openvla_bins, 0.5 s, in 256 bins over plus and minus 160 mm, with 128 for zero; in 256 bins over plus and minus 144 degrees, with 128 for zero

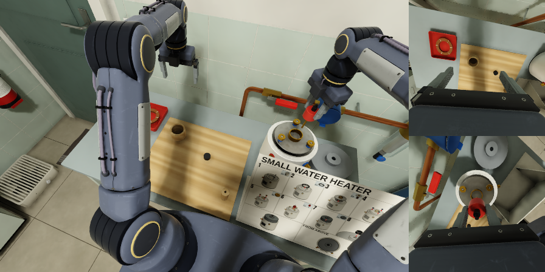R 346 -82 640, 0 57 82, 28 79 -55, 40. L -90 -221 755, 0 57 82, 96 22 -15, 110. Base. Head 20 56. Camera 811, 0 -56 -83

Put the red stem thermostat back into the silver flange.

125 137 142 128 128 128 63 128 128 128 128 128 128 255 128 128 128 128 128
